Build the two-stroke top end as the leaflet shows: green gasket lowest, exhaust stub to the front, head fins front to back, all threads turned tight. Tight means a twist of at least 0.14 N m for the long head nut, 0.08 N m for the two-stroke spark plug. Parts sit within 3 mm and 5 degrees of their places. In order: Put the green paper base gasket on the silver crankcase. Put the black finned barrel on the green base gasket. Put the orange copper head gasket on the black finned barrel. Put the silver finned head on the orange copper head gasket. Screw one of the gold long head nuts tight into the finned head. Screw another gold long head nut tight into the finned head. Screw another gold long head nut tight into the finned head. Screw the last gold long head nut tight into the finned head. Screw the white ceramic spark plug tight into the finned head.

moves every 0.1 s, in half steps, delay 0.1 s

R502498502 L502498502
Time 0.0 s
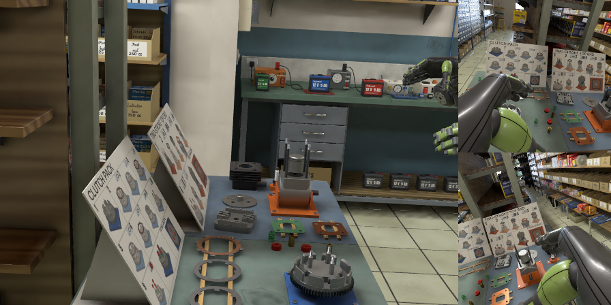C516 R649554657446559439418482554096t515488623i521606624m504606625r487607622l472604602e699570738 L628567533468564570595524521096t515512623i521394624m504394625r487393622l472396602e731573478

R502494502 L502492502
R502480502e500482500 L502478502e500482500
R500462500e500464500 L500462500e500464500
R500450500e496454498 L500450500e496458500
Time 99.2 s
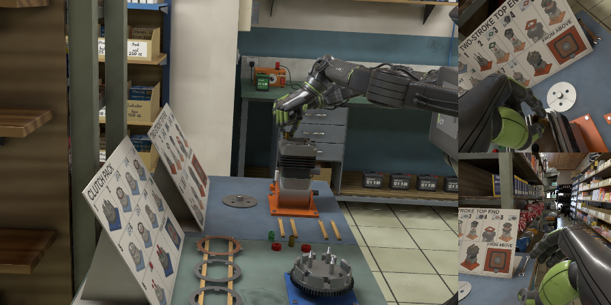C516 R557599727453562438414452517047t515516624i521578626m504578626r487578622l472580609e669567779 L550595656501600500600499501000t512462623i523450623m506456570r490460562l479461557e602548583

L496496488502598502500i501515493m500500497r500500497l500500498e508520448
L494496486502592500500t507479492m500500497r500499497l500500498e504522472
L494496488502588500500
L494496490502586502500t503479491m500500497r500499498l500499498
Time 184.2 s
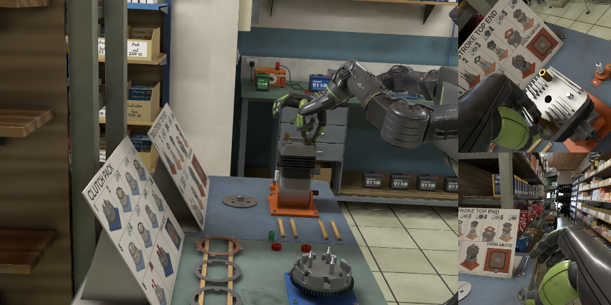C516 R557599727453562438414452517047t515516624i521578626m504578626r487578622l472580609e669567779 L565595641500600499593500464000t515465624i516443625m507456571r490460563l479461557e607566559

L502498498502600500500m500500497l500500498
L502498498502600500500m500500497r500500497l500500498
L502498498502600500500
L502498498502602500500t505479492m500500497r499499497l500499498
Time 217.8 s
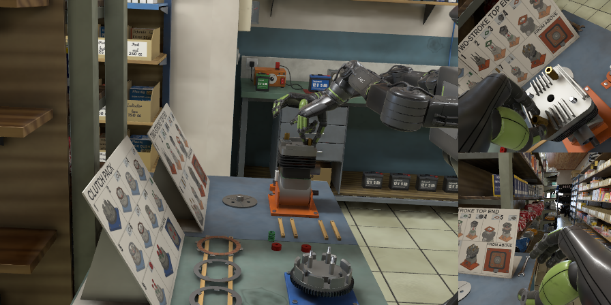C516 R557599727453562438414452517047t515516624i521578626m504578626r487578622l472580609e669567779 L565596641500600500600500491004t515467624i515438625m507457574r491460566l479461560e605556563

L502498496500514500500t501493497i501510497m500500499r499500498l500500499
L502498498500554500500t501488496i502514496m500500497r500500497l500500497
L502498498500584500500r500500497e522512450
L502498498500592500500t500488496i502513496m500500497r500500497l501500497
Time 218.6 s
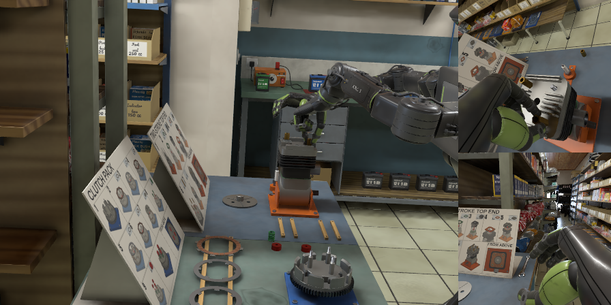C516 R557599727453562438414452517047t515516624i521578626m504578626r487578622l472580609e669567779 L565596641500600499563499422001t514464624i516441625m507456569r490460561l479460555e610561553

L502498498502594500500t504479492m500500497r500499497l500499498
L500496498502594500500m500500497l500499498
L500496498502594500500
L502498498502594500500m500499498r499499499l500499499e472492576
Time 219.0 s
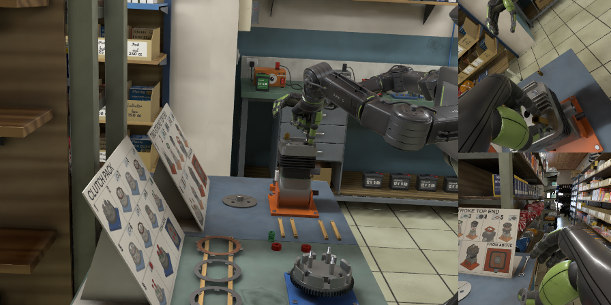C516 R557599727453562438414452517047t515516624i521578626m504578626r487578622l472580609e669567779 L565596641500600499499499400000t515464624i516442625m507456565r491459557l479459553e607566560

L502498498502576502500t501489497i502510497m500499500r500499500
L502496498500542502500t499500500i500501500m500500501r500500501l500500501
L502496498498518500500t499504500i499496500
L502498498498510500500t499505500i499495500r500501500
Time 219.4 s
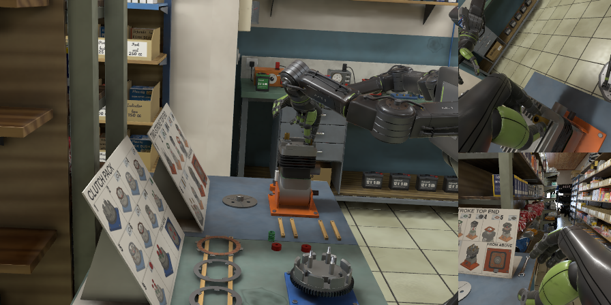C516 R556599727453562438414452517047t515516624i521578626m504578626r487578622l472580609e669567779 L565596641500600501450500413000t516463624i516443624m507455564r490459557l478459552e602565572

L502498498500488500500
L502498498500448500500
L504500496498420500500t500502500m500500502r500500502l500501501
L504498494500410500500i500499500m500502504r500500504l501502503
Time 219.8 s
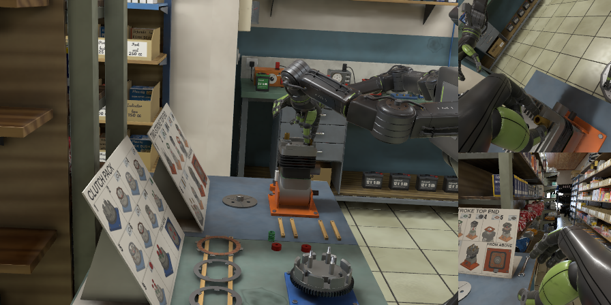C516 R556599727453562438414452517047t515516624i521578626m504578626r487578622l472580609e669567779 L564596641500600500460500408007t515469624i515438625m507456565r490460557l478459553e603566569

L504498496500410502500i500498500m499501507e526488436
L504498498500410502500t500501500r500499504l501501503
L504496500500412500500r500500504l500500502
L504498500502412500500m500500502r499500503l500500502
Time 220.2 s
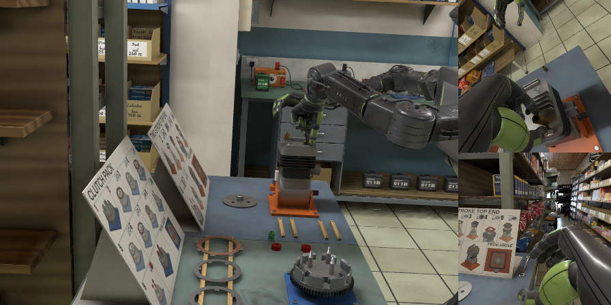C516 R557599726453562438414452517047t515516624i521578626m504578626r487578622l472580609e669567779 L565596640500600499525499403009t515470624i515435625m506457571r490459562l479461556e609564555

L502498498500410500500m500500502l500500502
L502498498500410500500r500500502
L502498498502430500500m500499501l500500501e490476522
L502496500502464500500m500499501l500500501
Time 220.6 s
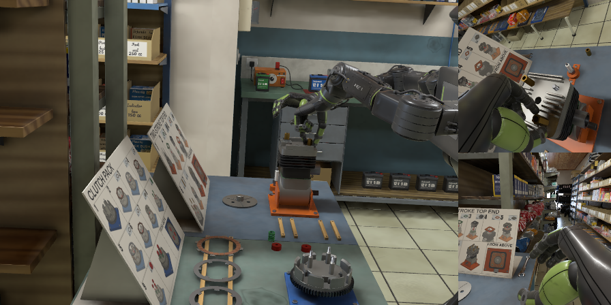C516 R557599727453562438414452517047t515516624i521578626m504578626r487578622l472580609e669567779 L565596640500600499579499439009t515471624i515435625m506457573r490460565l479461559e609559554

hold
hold
hold
L502500496498468500500
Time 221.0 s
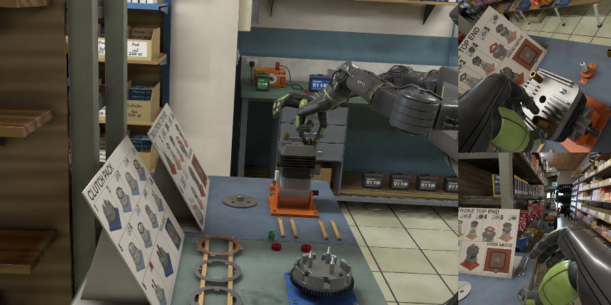C516 R557599727453562438414452517047t515516624i521578626m504578626r487578622l472580609e669567779 L565596641500600500588500452010t515471624i515435625m506456574r490460566l479461560e609557555

L502500496498436500500t500496501i500503501
L504498500500424502500
L504498500500428502500t500496500i500504500
L502498498498450500500t500494500i500506500
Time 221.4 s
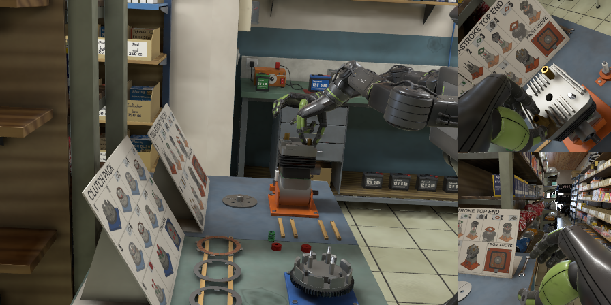C516 R557599727453562438414452517047t515516624i521578626m504578626r487578622l472580609e669567779 L565596640500600500599500487006t515468625i515437626m506456574r490460566l479461560e606555562

L502498496498476500500t500494500i500506500
L502498496500488500500t500499500i500502500e496494514
L502500496500498500500t501491497i502509497m500500499r500500499l500500499
L502500496500528500500t502483493i503517493m500500497r500500497l501500497
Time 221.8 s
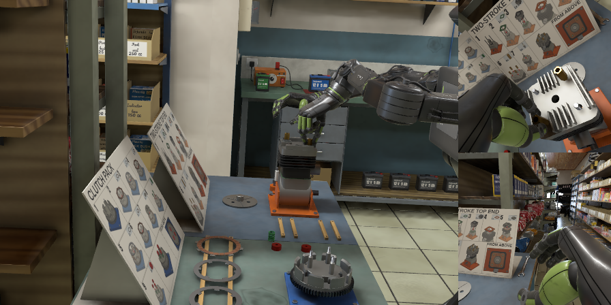C516 R557599727453562438414452517047t515516624i521578626m504578626r487578622l472580609e669567779 L565596641500600500599500512002t515465625i515440626m506456574r490460566l479461560e604553567

L502498498500562500500t503477490i504522490
L502498498500578500500m500500497r500500497l501499497e522510444
L502498496500582500500t502476491i504522491m500500497r500500497l501500497
L502496498502582500500m500500497r500500497l500500498
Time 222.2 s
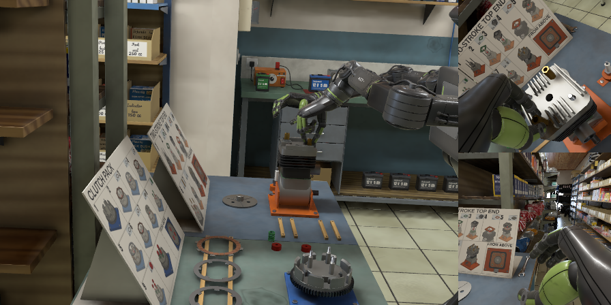C516 R557599727453562438414452517047t515516624i521578626m504578626r487578622l472580609e669567779 L565596640500600499597499476000t515464624i516442625m506456571r490460563l479461556e607555560

L502496498502576500500t501483494i503516494l500500499
L502496498502552502500t501496498i501505498m500500501r500500501l500500501
L502498498502526502500t500503500i499498500m500500502
L502498500502512500500t500506500i498495500r500500502
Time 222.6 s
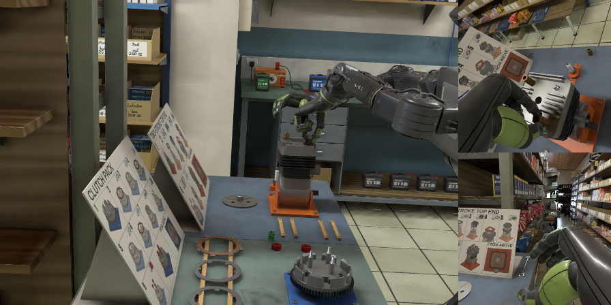C516 R557599727453562438414452517047t515516624i521578626m504578626r487578622l472580609e669567779 L565596640500600499573500431000t516462624i517444625m506456569r490460561l479461555e610559553

L502498498500502500500t500506500i499494500
L504498498500464500500t500506500i499494500m500500502r500500502l500500502e490518512
L504498498500424498500m500500503r500500503l500500503
L502498498500402500500m500500502l500500502
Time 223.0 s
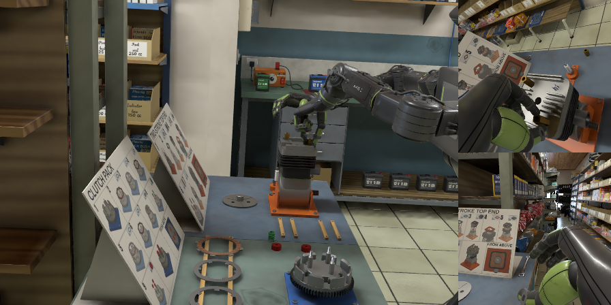C516 R557599727453562438414452517047t515516624i521578626m504578626r487578622l472580609e669567779 L565596640500600499576500435007t515469624i515437625m506456571r490460563l479461556e610560554

L502496498500396502500m500500502l500500502
L502496500500426502500
L502496498500468502500r500500501
hold
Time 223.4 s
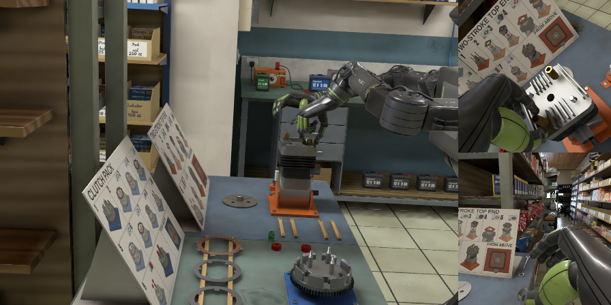C516 R557599727453562438414452517047t515516624i521578626m504578626r487578622l472580609e669567779 L565596641500600500600500494010t515471624i515435625m506456574r490460565l479461559e605559564

hold
hold
hold
L502498502498530500500
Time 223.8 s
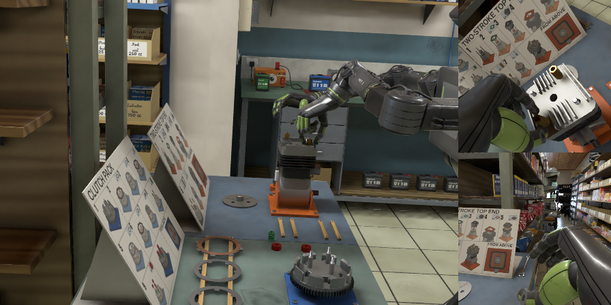C516 R557599726453562438414452517047t515516624i521578626m504578626r487578622l472580609e669567779 L565596640500600500600500497010t515471624i515435625m506456574r491460566l479461559e605558564

L500498502500562498500
L500498498500574500500
L502498496502576500500t500497500i501504500
L502498498502576500500
